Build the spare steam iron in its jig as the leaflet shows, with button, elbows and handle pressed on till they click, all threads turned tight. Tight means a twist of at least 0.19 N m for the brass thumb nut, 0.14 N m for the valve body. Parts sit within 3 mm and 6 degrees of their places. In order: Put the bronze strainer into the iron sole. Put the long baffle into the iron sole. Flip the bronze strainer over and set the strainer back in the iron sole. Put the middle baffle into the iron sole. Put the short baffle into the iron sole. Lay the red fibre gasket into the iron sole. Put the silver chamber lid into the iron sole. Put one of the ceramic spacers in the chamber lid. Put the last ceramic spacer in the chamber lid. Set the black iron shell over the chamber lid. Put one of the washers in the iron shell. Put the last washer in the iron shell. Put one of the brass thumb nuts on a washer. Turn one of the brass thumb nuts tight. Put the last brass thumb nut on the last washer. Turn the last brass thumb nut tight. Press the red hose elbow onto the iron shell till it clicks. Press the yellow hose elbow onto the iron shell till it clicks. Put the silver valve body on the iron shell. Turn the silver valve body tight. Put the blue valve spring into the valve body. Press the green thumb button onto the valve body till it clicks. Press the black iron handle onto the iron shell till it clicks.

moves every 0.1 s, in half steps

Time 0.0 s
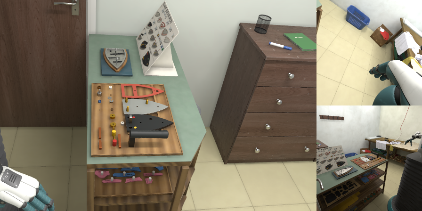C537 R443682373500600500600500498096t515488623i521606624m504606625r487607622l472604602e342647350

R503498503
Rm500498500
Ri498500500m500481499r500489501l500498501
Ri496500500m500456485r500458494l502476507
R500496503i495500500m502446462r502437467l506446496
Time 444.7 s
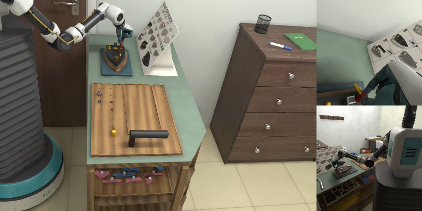C537 R478721677500600500548500588000t514536625i516557626m506543574r490540566l478539559e410691604

Rt501501500
hold
R496506498i500501500
R496506498498506501500i500501499
R496508498498518501500
R494508500498526501500
R494508500500530500500
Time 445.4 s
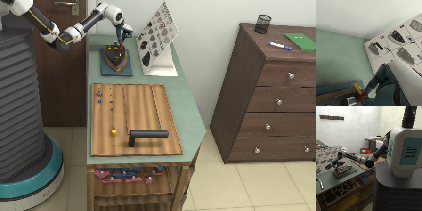C537 R478721676499600500556501583000t514537624i516558625m506543574r490540566l478539559e408692605

R496508498499530498500t502506498i501497499r500500499
R497508500497530500500t502508498i501494499m500500498r500500498l501500498
R497508500498530501500i501494498m500500497r500500497
R496508501498530501500t502508498i501493498m500500497r500500497l501500497
R496508498500530500500t502510497i501492497m500500497r500500497
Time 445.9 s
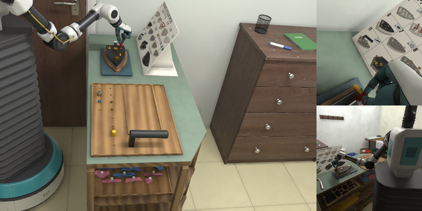C537 R478721676499600500575500566000t514538624i517556625m506544571r490540563l479539557e404693608

R496508498500530500500t502511496i501491497m500500497r500500497l500500498
R497508500498524501500t502511496i501490497m500500497l500501498
R496508501498514501500t502511496i501491497m500500497r500501498l500501498
Rt503511496i502490496m500500497r500501498l500501498
Rt503510497i502492497m500500497r500501497l500501498
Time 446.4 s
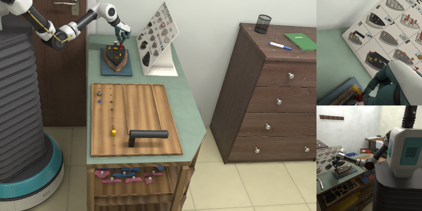C537 R478721676500600500585500553000t514541623i516554624m506544567r490541560l479540554e402693610

R496510498498500501500t502508498i501494498m500500497l500501498
Rt502507498
R496506501t502503499i500497499m500500501r499500501l501499501
R496504501498498501500t501496500i499502500m500500504r500499504l501498503
R497500500t501492501i499506501m500498506r500499504l501498506
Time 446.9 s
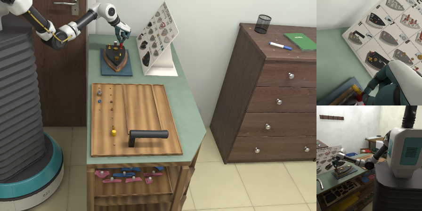C537 R478721677500600500584500554000t514541623i516555624m506544566r490541559l479540554e402693610

R497496500t501491501i499507501m500500508r500499507l500499505
R497492500t501491502i499507502
R497488500502498499500t501493501i500502500r500500502l500500502
R497486500502486499500t501497501r500500501
R497486500502472499500t500501500
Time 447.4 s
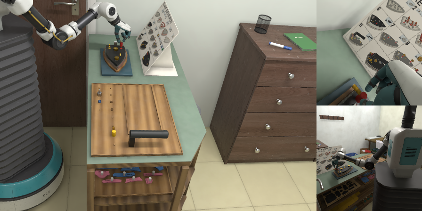C537 R478720677500600500583500555007t515531625i516562625m507544574r490540565l479539559e402693610

R499488498500466500500
R499490498500466500500
R497494500500478500500
hold
hold
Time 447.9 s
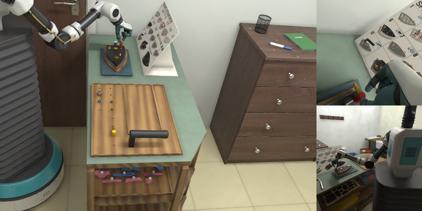C537 R478719677500600500568500573005t515532625i516561625m506544574r490540566l479539559e406692607

hold
Rt500505500i500497501
hold
Rt500501500i500499500
Rt500510497i501490497m500500499r500500499l500500499
Rt500501500i500498500m500500501r499500500l500500501
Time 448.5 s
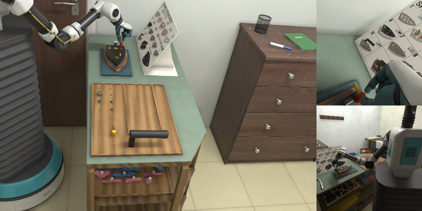C537 R478719677499600500568500573000t515538624i516557625m506544574r490540566l479539559e406692607

Rm500500501
Rl500500501
hold
Rr501500500
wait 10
R499502498
R499508498
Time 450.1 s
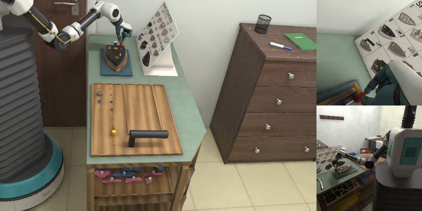C537 R478719676500600500568500573000t515537625i516556626m506544575r490540566l478539560e406692607

R499512498
R496510498
R496508498
R496508498
R496508498
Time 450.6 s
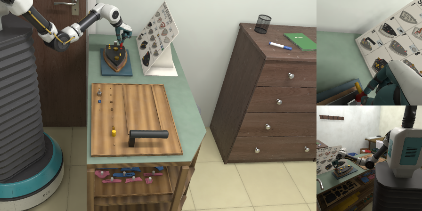C537 R478721676500600500568500573000t515537625i516556626m506544575r490540566l478539560e405693606

R496508498498502501500t499501500
Ri500501500
hold
hold
R496512498498508501500
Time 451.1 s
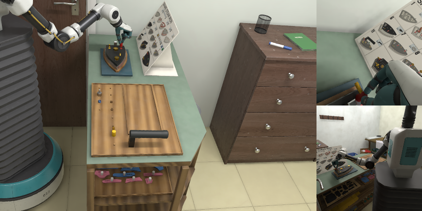C537 R478721676500600500569500572000t515537625i516556625m506544575r490540566l478539560e405693606

R496516498498514501500
R493520498498512501500
R493522498t501501500
Rt502500500
Rt503500500
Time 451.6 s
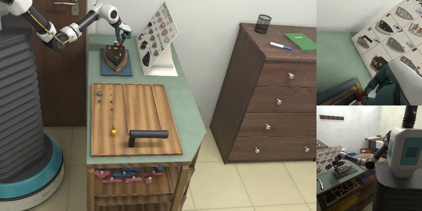C537 R478721676500600501574499568000t514537625i516556625m506544575r490540566l478539560e404693607

hold
Rt503500500
R495522497
R495524497497504503500
R495526497495512504500
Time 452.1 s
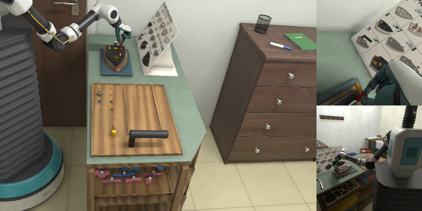C537 R478721676500600501574499567000t515537624i516556625m506544575r490540566l478539560e404693607

R493530495495512504500
R492532497495508504500
R492534497
hold
Rt501501500
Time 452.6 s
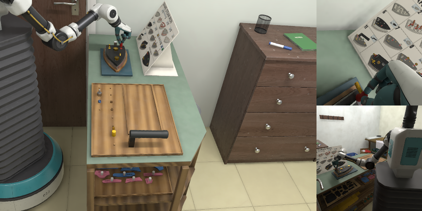C537 R478721676500600500578499563000t515537624i516556625m506544575r490540566l478539560e403693608

Rt500501500
hold
hold
R495522497498500504500
R496512498
R497504500498500501500
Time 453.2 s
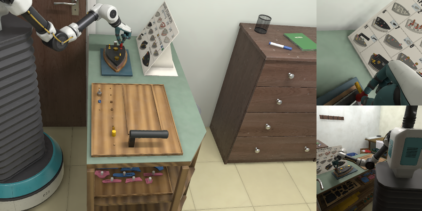C537 R478721676500600501578500562000t515537624i516556625m506544575r490540566l478539560e403693608

R498494501
R498488501
R498484501
hold
hold
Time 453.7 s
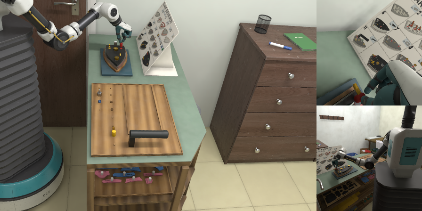C537 R478720676499600500578501562000t515537624i516557626m506544575r490540566l478539560e404692609

hold
hold
R497496500
hold
hold
R496496498500500497500
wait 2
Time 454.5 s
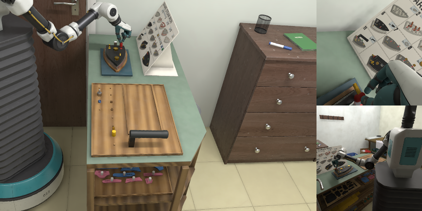C537 R478719676500600500578500562000t515537624i516557626m506544575r490540566l478539560e403693608

hold
R499474498t500498500i500502500
R499456498t500489500i499511500
R498458501i499510500
hold
hold
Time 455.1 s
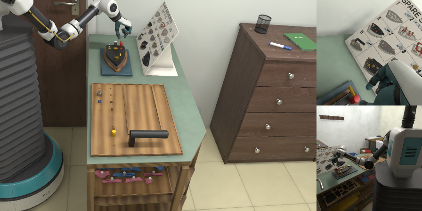C537 R478713676501600500578500562013t515527624i515566626m507544575r490540566l478539560e404692610

hold
hold
R504494483500492500500
R513492463500482500500
R528492431500468500500
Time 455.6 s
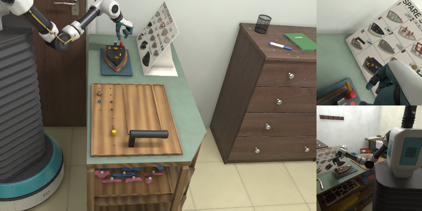C537 R480713672500600500573500568014t515527624i515567626m507544575r490540566l478539560e407692606

R540496408501454502500
R547496392501444502500
R547496386500440500500
R544494389500442500500
R544496389500442500500
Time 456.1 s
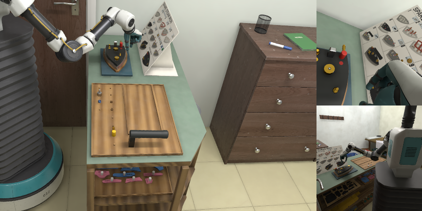C537 R492713645500600500534500594014t515527624i515567626m507544575r490540566l478539560e426687574

R546496390501442502500
R545496393501446502500
R535494415501456502500
R522494442501470502500
R509494471500484500500
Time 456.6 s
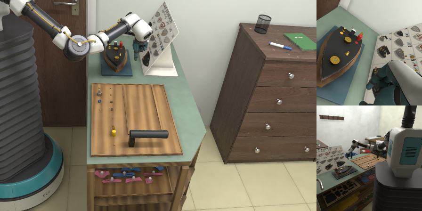C537 R501713624499600500497500600014t515526624i515567626m507544575r490540566l478539560e438672557

R502496490500494500500
hold
hold
R497496500
B500500497
B500499489
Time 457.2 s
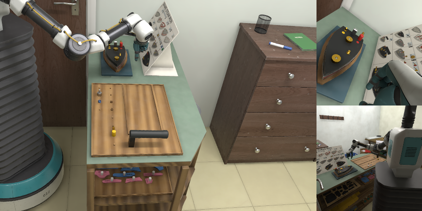C537 R501713623499600500495500600014t515526624i515567626m507544575r490540566l478539560e438671556

B501498476
B501497463
B501496451
B501494442
B502493432
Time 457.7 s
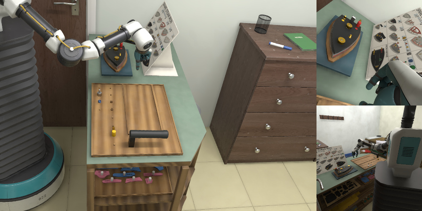C537 R505713599499600500510500600014t515526624i515567626m507544575r490540566l478539560e433671541

B502493426
B502493421
B501493420
B501493421
B502494424
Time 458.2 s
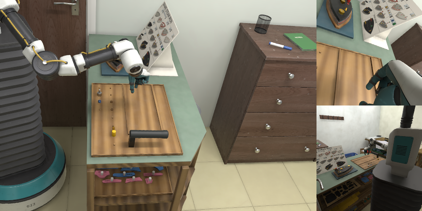C537 R501713549499600501537500593014t515526624i515567626m507544575r490540566l478539560e416671514

B502494428
B501494433
B501495443
B501496454
B501497466
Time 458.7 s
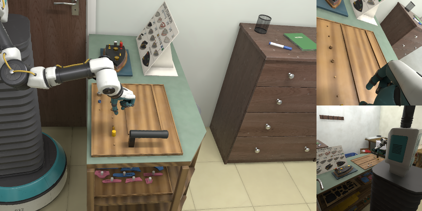C537 R489713511500600501557499582014t515526624i515567626m507544575r490540566l478539560e398671496

B501498478
hold
hold
hold
hold
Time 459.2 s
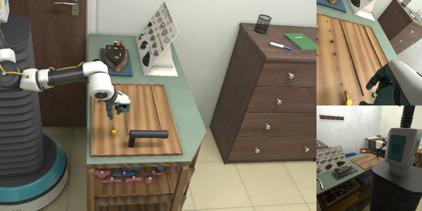C537 R486713505500600501560500580014t515526624i515567626m507544575r490540566l478539560e395671494

hold
R498518501
R498544501
R498574501
R498590501
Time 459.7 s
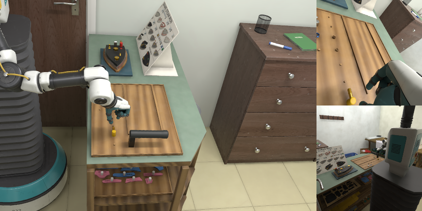C537 R486721505500600501560500580014t515526624i515567626m507544575r490540566l478539560e395674497

R498584501
R498564501499498498500
R498538501
R498520504499500498500
R498508501
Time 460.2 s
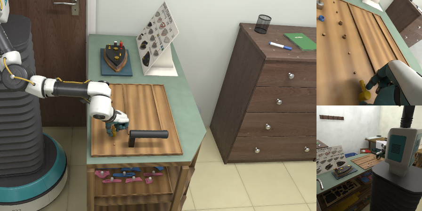C537 R486736505500600501560500580014t515526624i515567626m507544575r490540566l478539560e397678503

R497504500
hold
hold
hold
R497496503t500506500i500494500
hold
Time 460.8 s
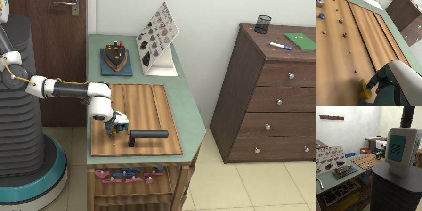C537 R486737505500600500560500580010t515529624i515564626m507544575r490540566l478539560e397679503

Rt500505500i501494500
Rt500505500i501494500
Rt500502499i500497499
Rt501506498i501493497m500500498r500500499l500500498
Rt501511496i502489496m500500497r500500497l501500497
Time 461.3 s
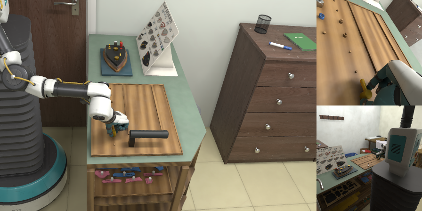C537 R486737505500600500560500580005t515532624i516560625m507544574r490540566l478539559e397679503

Rt501513496i502488496m500500497
Rt501513496m500500497r500500497l501501497
Rm500500497r500500497
Ri502488496m500500497l500500498
Rm500500497r500500497l500500498
